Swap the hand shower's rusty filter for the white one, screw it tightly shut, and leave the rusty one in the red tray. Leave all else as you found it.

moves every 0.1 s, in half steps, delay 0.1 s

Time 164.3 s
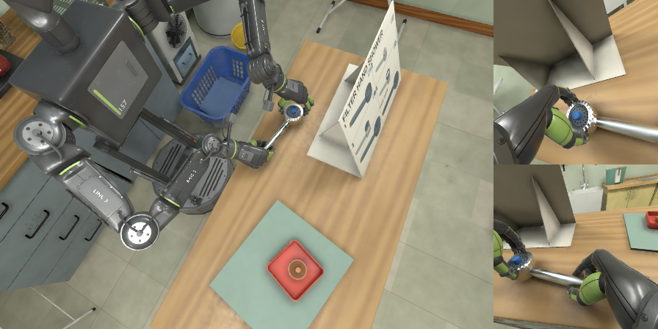C570 R502695340543572554579500438010t515529624i515563625m506545566r490542559l478540554e417658266 L525687368500600501401499513062t515492624i524414625m506416625r490459557l479460552e485615443

Rt500508498i501492498 L494496498500580500500e483480535
Rt501509498i502491498m500500499r499500498l500501499 L497496497498570499500i499520498r499499499l500499499
Rt501510497i501490497m500500498r499501498l500501498 L497496497498562499500
Rt501511497i501489497 L496496499498558499500
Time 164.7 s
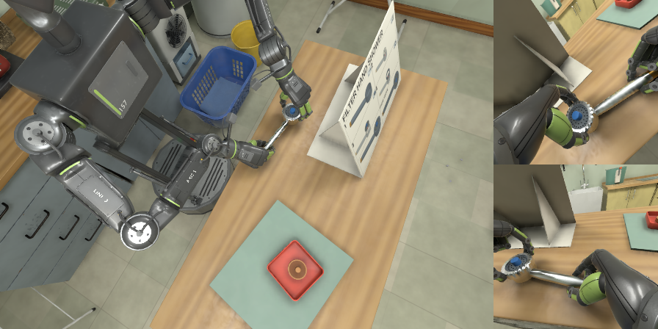C570 R502695340543572554579500438010t515529624i515563625m506545566r490542558l478541553e417659266 L525687368499600501427499568062t514492624i524414625m506416625r490458556l478459551e482613452

Rm500500498r500501499 L499496497501556498500
Ri502489497r500500499 L499496497501558498500e504542501
L496496499500560500500e507562498
Rt502510497i502490497l500501499 L496498501500562500500e505564489
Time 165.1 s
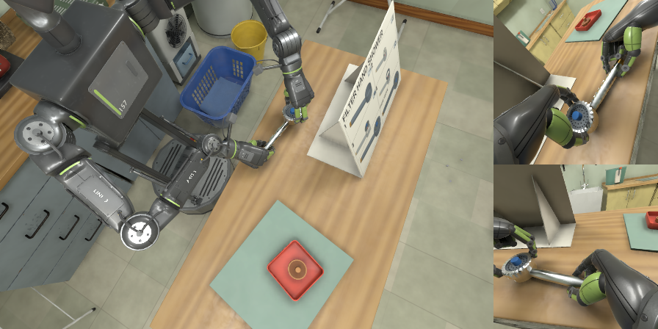C570 R503695340543572554579500438009t514529624i515562625m506545563r490543557l478541552e417658266 L525687368500600501463499593062t515492624i524414625m506416625r490458556l478458551e482618453

Rt501509498i501491498 L496496501500576500500e512566468
Rt501508498i501493498 L496498501500590500500
Rt501506499l501500500 L496498501500600500500
Rt501504499i501495498m500500502r500500501l501499501 L496498499501606498500
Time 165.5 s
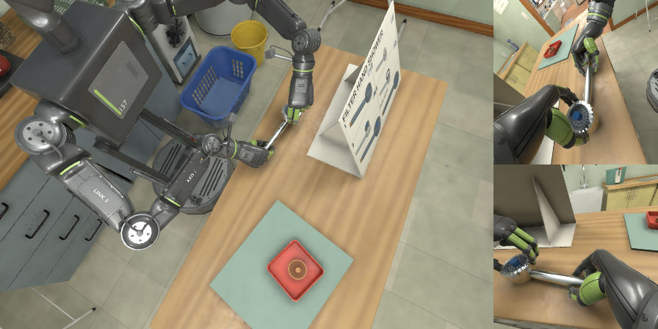C570 R503695340543572554579500438009t515529624i515563626m506544563r490543556l478542551e418659266 L525687368499600501520499598062t515492624i524414625m506416625r490458556l478458551e484631447

Rt501505499i500495499m500500503r500499502l501499502 L496498499501598498500
Rr500499502l501499502 L496498501500578500500e513492404
Rm500500502 L495496503500552500500
L497496503503522499500t504462492i498520498r500499500
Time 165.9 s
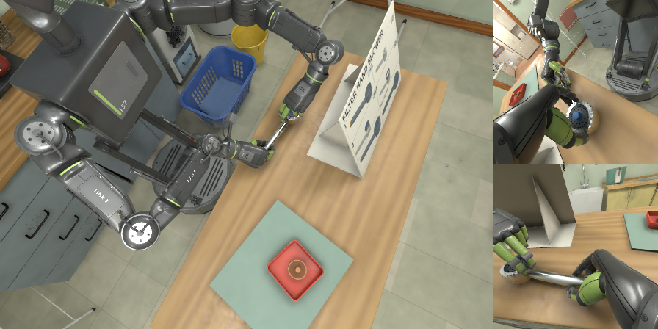C570 R503695340543572554579500438010t515528624i515563626m506544565r490542558l478541553e418658267 L525687368500600500579501561062t515492624i524414625m506416625r490458556l478458551e489632426

hold
L499496502500500500500
hold
Rt501506498i501494498r500500501l500500501 Lt504465493i498519498m499518496
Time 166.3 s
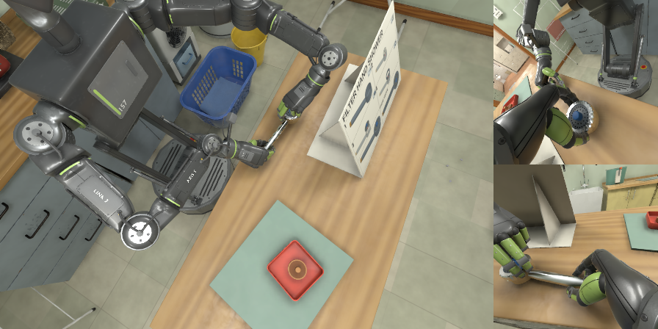C570 R503695340543572554579500438010t515528624i515563626m506544566r490542558l479541553e418658267 L525687368500600500585500553062t515492624i524414625m506416625r490457556l478458551e489631422

Rt500508498i501493498r500501500 Lt502482499i499509500m500509499
Rt500506498i501494498m500500499 Lt499500500i500499500m501500500
Rt500507499i501493498r500500499l500500499 Lt499502500i500498500m500498500
Rt500508498i501492498m500500498r500500498 Lt500504500i500496500m500496500
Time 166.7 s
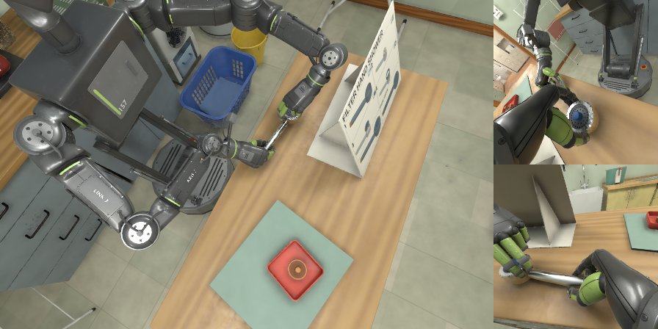C570 R503696340543572554579500438010t515529624i515563626m506544566r490542559l478541554e418658267 L525687368500600500585500553064t516493625i524413625m506415626r490457556l478458551e489631422

Rt500507498i501493498l500501498 Lt500511499i500490500m500490500r500501502l500501502
Rt500505499i500495499l501500500 Lt500509500i500490500m500489500r500501504
Rm500500501r500500501 Lt500504500i500497500m500496500l501502506
Ri501495499m500500502 Lt500499500i500503500r500501506l501501503
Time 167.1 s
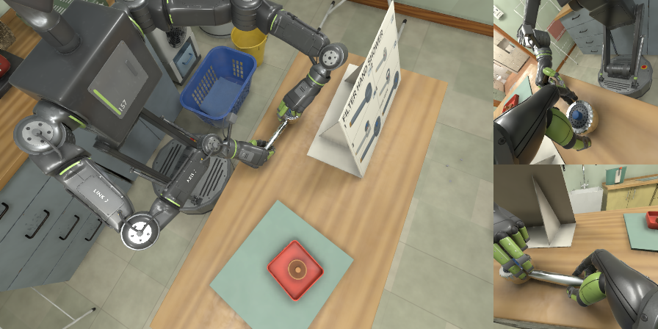C570 R503696340543572554579500438010t515529624i515563626m506544564r490542557l478541552e417658267 L525687369500600500585500553083t515502624i524403625m506405626r490458558l478459552e489631422

Rr500499502l500500501 L496498499500482500500m500503500l501502503
L496498499500456500500t500499500r500501505l501501503
L497498501500428500500t500499500r500500502e489498584
L498496499500406500500r500500502
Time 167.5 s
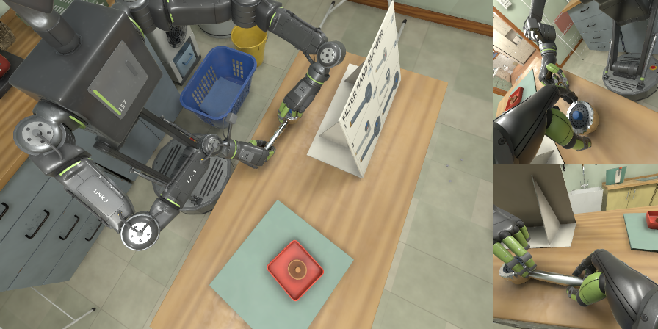C570 R503695340543572555579500438010t515528624i516563626m506544566r490541559l478541553e417658267 L525687368500600500575500566080t515501624i524406625m506406626r490460564l479461557e489632428

L498494499500398500500l500500501
L499494497498404499500e475480580
L499496497498412499500
L499498497498422499500
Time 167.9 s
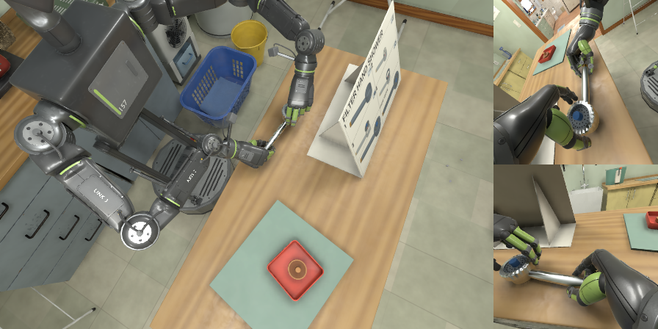C570 R503695340543572554579500438010t515529624i516563626m506544566r490541559l478541553e417658266 L525687368500600501512499599079t515500624i524406625m506406626r490460566l479461559e484629448

L497498497498430499500e490468526
L497496497500434500500
L496496499500436500500e498486506
L496498499500434500500
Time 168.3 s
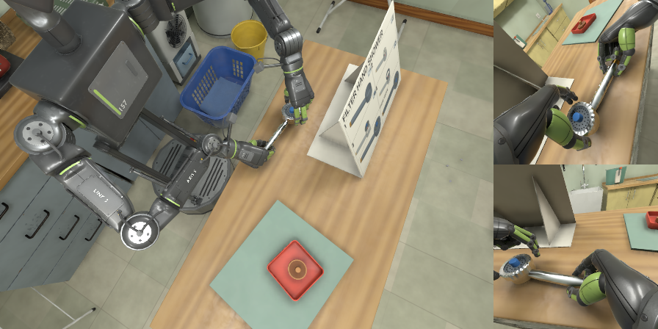C570 R503695340543572554579500438010t515529624i516563626m506544566r490541559l478541553e418658267 L525687368500600501458499591079t515500624i524406625m506406626r490460566l479461559e481622455

L499498497500434500500e504508493
L499498497500428500500
L499498497500416500500
Rm500500501 L501496498500408500500
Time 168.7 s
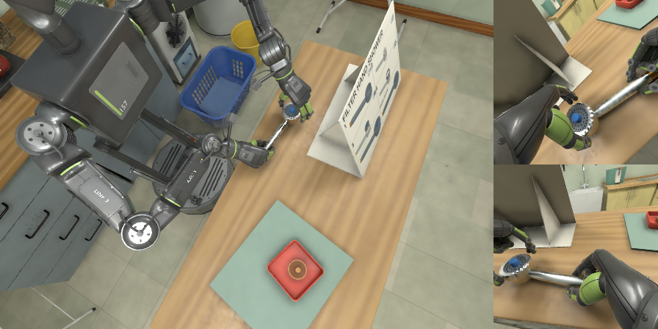C570 R503696340543572554579500438010t515529624i516563626m506544566r490541559l478541553e418659266 L525687368499600501418499558079t515500624i524406625m506406626r490460566l479461559e482623454

L501498498500400500500e526504429
L500498500500392500500
L498498499502388501500
L496500501504390501500e518514401
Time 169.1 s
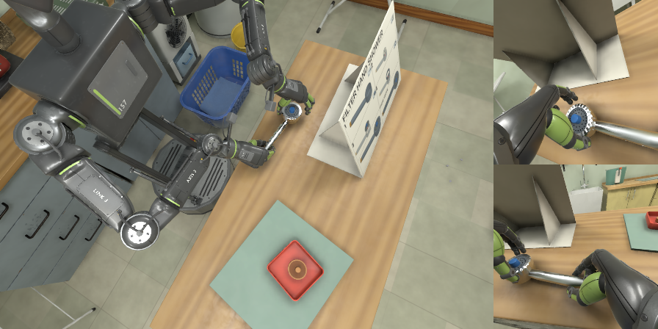C570 R503695340543572554579500438010t515529624i516563626m507544567r490541559l478541553e418658267 L526687368499600499400499497079t515500624i524406625m506406626r490460566l479461559e487625440

L496498501502390501500e512504399
L496498501501396503500e507484404
L496498501501414503500e503470417
Re501498498 L496496499502436501500e498472439
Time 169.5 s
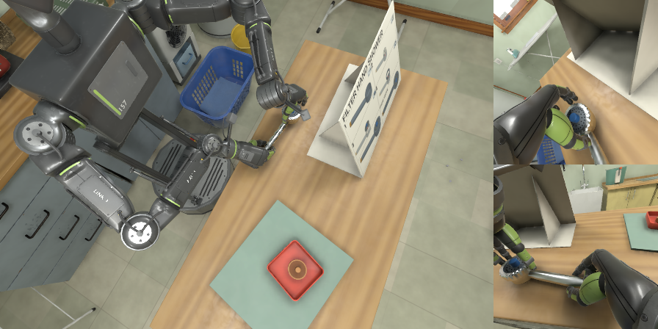C570 R503695340543572554579500438010t515529624i516563626m507544567r490541559l478541553e418658267 L526687368500600500443500418079t515500624i524406625m506406626r490460566l479461559e489625420

L497496501502466501500
L497496501500490500500
hold
hold
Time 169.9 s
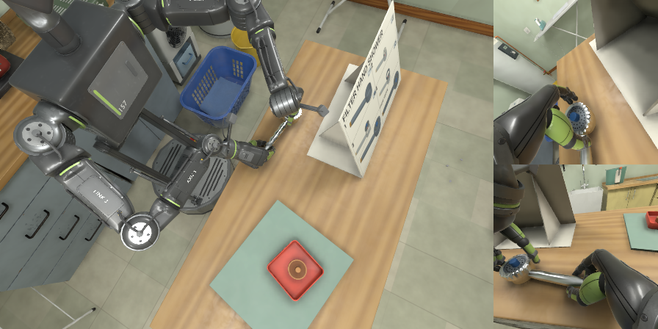C570 R503695340543572554579500438010t515529624i516563626m507544567r490541559l478541553e418658267 L525687368500600500469500405079t515500624i524406625m506406626r490460566l479461559e489622412

hold
hold
L497500501
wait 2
Lt500497500i500502500m500502500
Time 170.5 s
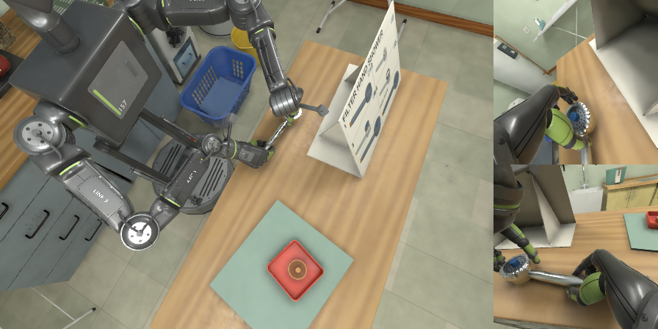C570 R503695340543572554579500438010t515529624i516563626m507544567r490541559l478541553e418658267 L525687368500600500469500405079t515500624i524406625m506406626r490460566l479461559e489622412

Lt500494500i500504500m500505500
Li500505500
Lt500494500i500505500m500505500
Lt500495500i500505500m500505500
Lt500495500i500505500m500505500
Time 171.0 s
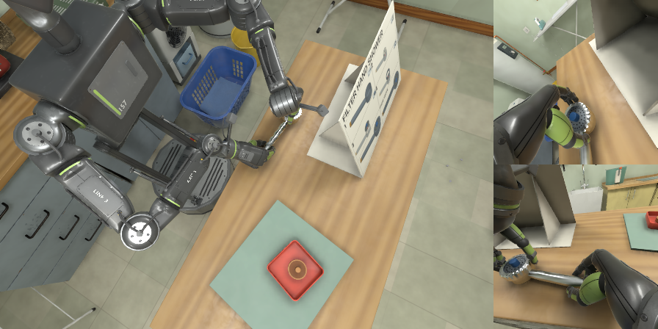C570 R503695340543572554579500438010t515529624i516563626m507544567r490541559l478541553e418658267 L525687368500600500469500405068t515494624i524411625m506411626r490460566l479461559e489622412

Lt499500500i500505500m500500499
Li499500500
Lt500489500i499504500m500505499r500500499
Lt501474497i499510499m500513498r500500497l501499498
Lt503462493i499518498m500518497
Rt501504499 L498496499500520500500i499518498m500518497r500500497l501500497
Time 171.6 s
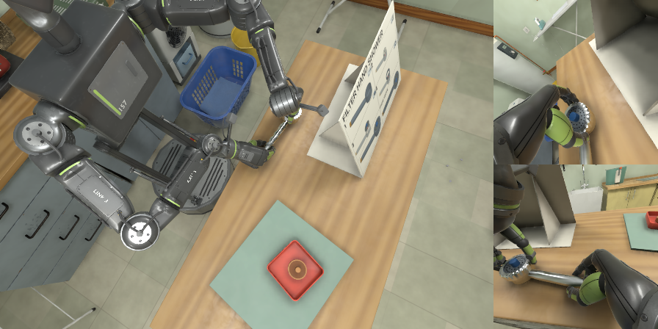C570 R503695340543572554579500438010t515529624i516563626m507544567r490541559l478541553e418658267 L526687368500600500469500405062t515492624i523415625m506413625r490459565l479461559e489622412

L500496500500548500500t502462492i499519498m500520497r500500497l500500498
L499496502500576500500l500500498e501478551
L497496501501596498500r500500497l500500498
L497498501501606498500e494478582
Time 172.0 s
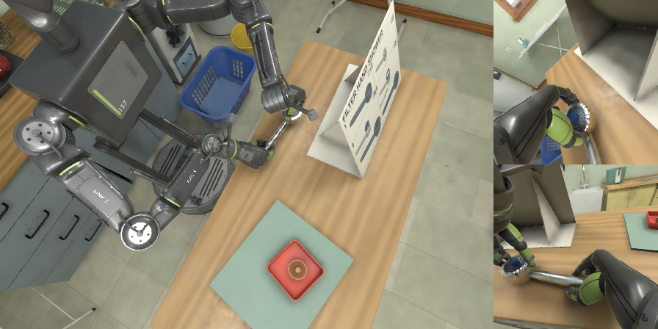C570 R503695340543572555579500438010t516528624i516563626m507544567r490541559l478541553e418658267 L526687368499600500439500420061t516491625i524417625m506414625r490460561l479461556e489619419

L497498501500608500500t502461491r500499497l501499498
L499496502500608500500e482488593
Rt500507498i500493498 L500496500498608499500m499518496r500499498l500499498
Rt500508498m500500499r500501499 L500496500499602497500e475498580
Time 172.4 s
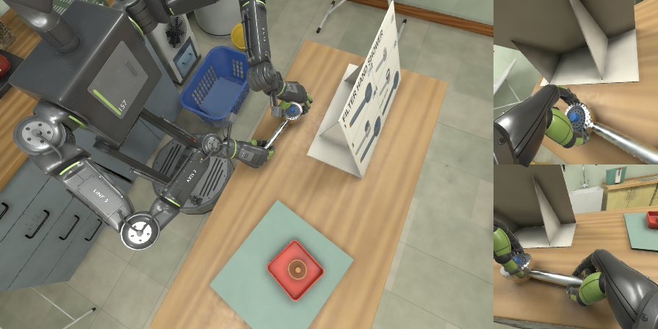C570 R503695340543572555579500438010t516528624i516563626m507544567r490541559l478541553e418658267 L525687368499600501401499490061t516491625i524417625m507415625r490459558l479460553e487615437

Rt500509498i501491497m500500498r500501498l500500499 L499496502499592497500e478492558
Rt500510498i501490497m500500497l500501498 L497496501500584500500r500499499l500499499e481482540
Rt501512497i502489497r500501498 L499496502498572499500
Rt500512497m500501498 L500496500498560499500
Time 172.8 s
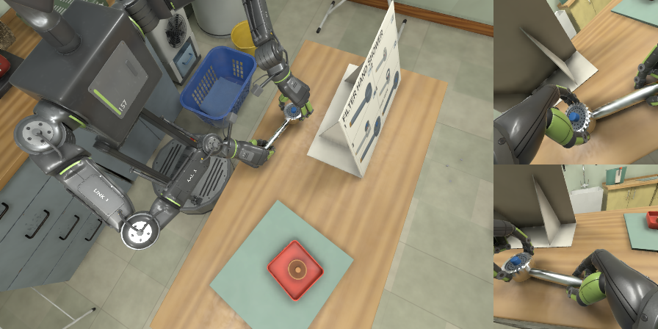C570 R503696340543572554579500438010t516528624i515562625m507544565r490542558l478541552e418658267 L525688368499600501419499558061t517491625i524416625m506414625r490458557l478459552e483613450

L502496501498556499500t500462492m500519496r499499499
Rt500509497i501491497r500500499 L502496501499556497500
Rt500508498i501492498 L502496501501558498500e503544503
Rt499509497i501491497 L502496501500560500500e507562498
